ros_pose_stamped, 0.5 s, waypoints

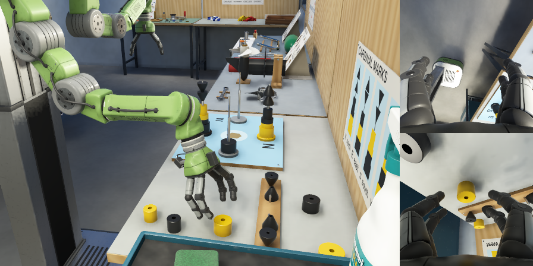R 616 -338 71, 37 -21 -90, 50 86 0, 77, tips 18 -46 147, 18 47 146, -18 47 146, -18 -47 146. L 145 622 257, 0 0 -100, 97 23 0, 126, tips 18 74 147, 18 -74 147, -18 -74 147, -18 74 147. Base. Camera 715 -1093 598, -16 90 -40, 98 17 -1
right_pose: {position: {x: 0.6165, y: -0.3376, z: 0.0714}, orientation: {x: 0.254, y: 0.942, z: -0.056, w: 0.212}}
right_gripper: {position: 0.0774}
right_thumb: {thumb_x: 0.0184, thumb_y: -0.0462, thumb_z: 0.1467}
right_index: {index_x: 0.0184, index_y: 0.0471, index_z: 0.1465}
right_middle: {middle_x: -0.0184, middle_y: 0.0473, middle_z: 0.1464}
right_ring: {ring_x: -0.0184, ring_y: -0.0469, ring_z: 0.1463}
left_pose: {position: {x: 0.1450, y: 0.6223, z: 0.2570}, orientation: {x: 0.620, y: 0.784, z: 0.001, w: 0.000}}
left_gripper: {position: 0.1261}
left_thumb: {thumb_x: 0.0184, thumb_y: 0.0740, thumb_z: 0.1466}
left_index: {index_x: 0.0184, index_y: -0.0741, index_z: 0.1465}
left_middle: {middle_x: -0.0184, middle_y: -0.0741, middle_z: 0.1465}
left_ring: {ring_x: -0.0184, ring_y: 0.0741, ring_z: 0.1465}
base: {forward: 0.0000, left: 0.0000, turn_left: 0.000}

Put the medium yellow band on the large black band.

right_pose: {position: {x: 0.6191, y: -0.3398, z: 0.0243}, orientation: {x: 0.254, y: 0.942, z: -0.056, w: 0.210}}
right_gripper: {position: 0.0573}
right_thumb: {thumb_x: 0.0184, thumb_y: -0.0364, thumb_z: 0.1457}
right_index: {index_x: 0.0184, index_y: 0.0328, index_z: 0.1455}
right_middle: {middle_x: -0.0184, middle_y: 0.0330, middle_z: 0.1454}
right_ring: {ring_x: -0.0184, ring_y: -0.0326, ring_z: 0.1453}
left_pose: {position: {x: 0.1455, y: 0.6220, z: 0.2571}, orientation: {x: 0.620, y: 0.784, z: 0.001, w: 0.000}}
base: {forward: 0.0001, left: 0.0000, turn_left: 0.000}
